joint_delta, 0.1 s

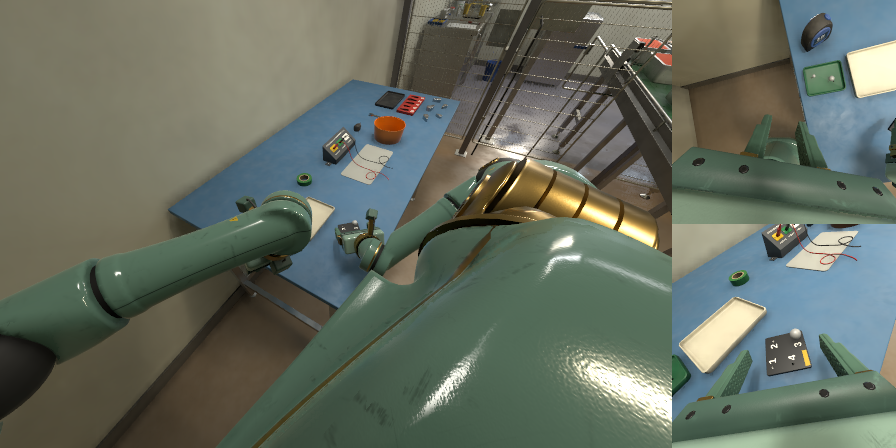R joints 9 69 -66 122 5 -98 -30, 333 -421 46, 68 -50 -53, -59 -80 -1, 94. L joints 82 -17 -99 86 97 -118 -50, 366 -143 170, 42 10 -90, -22 -95 -20, 34. Torso joints 424. Camera 89 -58 606, 41 -48 -78, -75 -66 0

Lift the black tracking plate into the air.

R501483490467476524499500
